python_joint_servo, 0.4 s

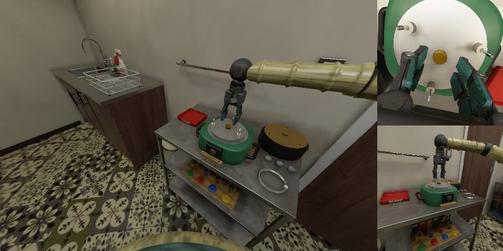R joints 120 40 72 105 113 87 -88, 699 -123 174, 0 -1 -100, 50 86 -1, 51. Torso joints 466. Camera 136 12 530, 79 11 -60, 14 -99 0
arm.servo_j([2.102, 0.691, 1.264, 1.837, 1.969, 1.521, -1.542])
arm.gripper.move(0.051)
torso.move(0.466)

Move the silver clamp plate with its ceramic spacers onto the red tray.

arm.servo_j([2.052, 0.699, 1.250, 1.867, 1.918, 1.477, -1.523])
arm.gripper.move(0.011)
torso.move(0.467)
